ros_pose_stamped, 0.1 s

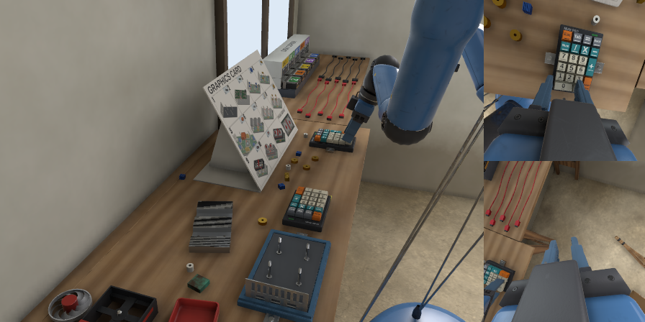R 411 -398 191, 50 -27 -82, -48 -88 0, 28. L 453 -83 49, 29 17 -94, 53 -85 0, 44. Base. Camera -238 895 564, 69 -56 -47, -63 -78 0
right_pose: {position: {x: 0.4113, y: -0.3981, z: 0.1913}, orientation: {x: 0.926, y: -0.235, z: 0.287, w: 0.073}}
right_gripper: {position: 0.0275}
left_pose: {position: {x: 0.4528, y: -0.0833, z: 0.0491}, orientation: {x: -0.947, y: -0.271, z: -0.164, w: 0.045}}
left_gripper: {position: 0.0444}
base: {forward: 0.0000, left: 0.0000, turn_left: 0.000}

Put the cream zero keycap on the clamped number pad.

right_pose: {position: {x: 0.4113, y: -0.3979, z: 0.1914}, orientation: {x: 0.926, y: -0.235, z: 0.287, w: 0.073}}
left_pose: {position: {x: 0.4529, y: -0.0834, z: 0.0494}, orientation: {x: -0.948, y: -0.271, z: -0.164, w: 0.045}}
left_gripper: {position: 0.0511}
base: {forward: -0.0001, left: 0.0000, turn_left: 0.000}
